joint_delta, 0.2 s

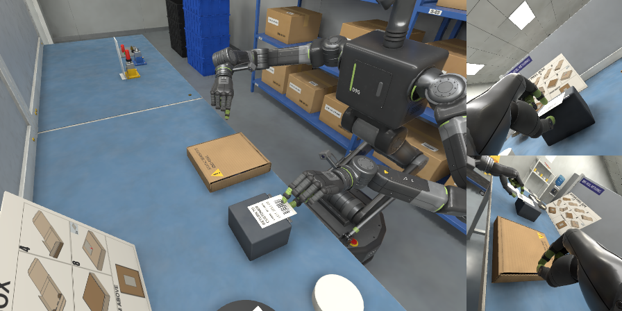R joints 75 52 -53 92 104 -54 -32, 588 -180 909, 19 32 -93, 47 80 37, 0, tips 15 41 123, 17 52 123, 6 44 69, -10 40 61, -21 40 56. L joints 46 50 -49 114 -25 -47 81, 629 222 879, 81 -4 -58, -58 3 -81, 12, tips 15 -27 124, 15 -66 125, 7 -43 74, -10 -40 66, -21 -39 59. Torso joints 178. Base. Camera 981 538 1386, -40 -67 -62, -87 49 2

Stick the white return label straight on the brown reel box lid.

Rt500503499i500499499m500500504r500500503l500499504 L509496494489501504503496t500495499i500504499m499500500r500500499l500500499 B500500500
